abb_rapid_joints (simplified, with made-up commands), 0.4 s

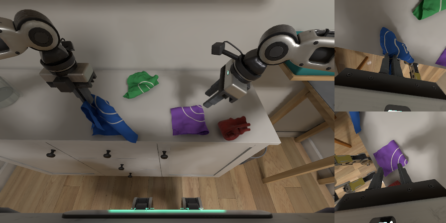R joints 92 57 -99 119 93 -58 -14, 406 -133 951, 12 41 -91, 96 -28 0, 40. L joints 92 61 -97 113 89 -85 51, 406 260 947, 0 0 -100, -1 -100 0, 8. Torso joints 423. Base. Head 0 54. Camera 113 0 1286, 58 0 -81, 0 -100 0
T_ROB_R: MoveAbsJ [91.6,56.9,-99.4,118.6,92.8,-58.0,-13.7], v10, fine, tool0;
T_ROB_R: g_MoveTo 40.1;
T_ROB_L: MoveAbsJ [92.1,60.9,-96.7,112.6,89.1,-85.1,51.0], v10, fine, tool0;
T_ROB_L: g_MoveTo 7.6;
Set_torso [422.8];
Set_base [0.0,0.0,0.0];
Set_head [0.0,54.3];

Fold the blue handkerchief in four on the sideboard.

T_ROB_R: MoveAbsJ [89.7,55.9,-98.5,118.4,93.2,-54.4,-15.3], v50, fine, tool0;
T_ROB_R: g_MoveTo 37.1;
T_ROB_L: MoveAbsJ [94.5,59.2,-97.1,112.7,90.9,-86.1,64.9], v50, fine, tool0;
T_ROB_L: g_MoveTo 4.4;
